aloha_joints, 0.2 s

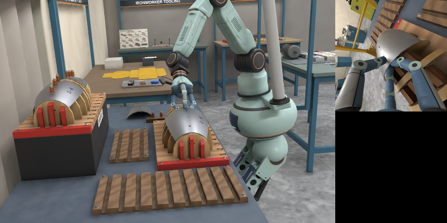R joints -31 22 117 87 40 46, 353 420 149, 0 80 -61, 0 -61 -80, 9, tips 0 -20 146, 8 2 143, -10 2 143. Torso joints 262. Base. Camera 505 1695 517, -6 -96 -28, -100 8 -5
[-0.537, 0.379, 2.034, 1.511, 0.692, 0.794, 0.07, 0.000, -0.020, 0.146, 0.008, 0.002, 0.143, -0.010, 0.002, 0.143, 0.262, 0.000, 0.000, 0.000]

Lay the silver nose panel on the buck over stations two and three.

[-0.589, 0.348, 1.979, 1.171, 0.574, 1.156, 0.26, 0.000, -0.026, 0.146, 0.023, 0.014, 0.146, -0.022, 0.014, 0.146, 0.262, 0.000, 0.000, 0.000]
